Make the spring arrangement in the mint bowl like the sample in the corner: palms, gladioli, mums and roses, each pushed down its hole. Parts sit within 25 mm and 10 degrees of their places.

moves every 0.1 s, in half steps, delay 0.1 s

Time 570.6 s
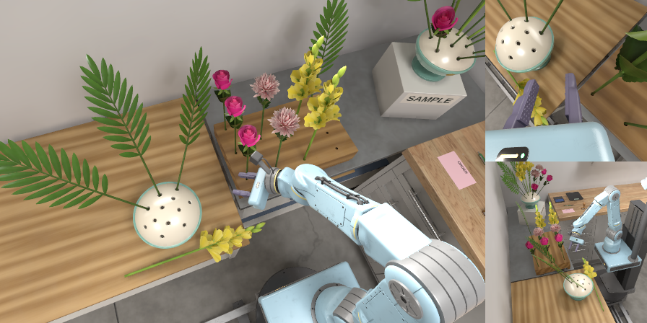C567 R517690323421554529531495595041e579606253

R603498530505508509500
R605498532507508509500
R605500536507508509500
R602502540507510511500
R599504546507510511500
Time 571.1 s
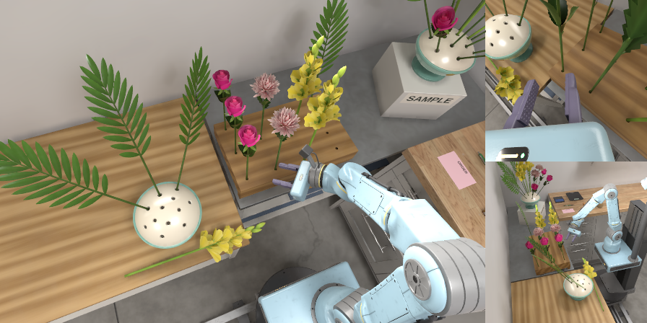C567 R545690332419545538539492592041e585607257

R597506551507510509500e502516557
R592508561505510509500e501522564
R587510566505512509500
R582514576503512508500
R573516581503510508500
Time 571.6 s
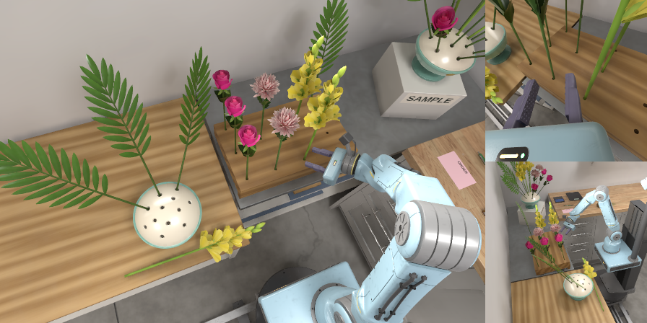C567 R568692346420536547548492587041e587611271

R562520590501510506500
R556522593498510504500
R545522598496510504500
R539524601494510503500
R532524602494508501500
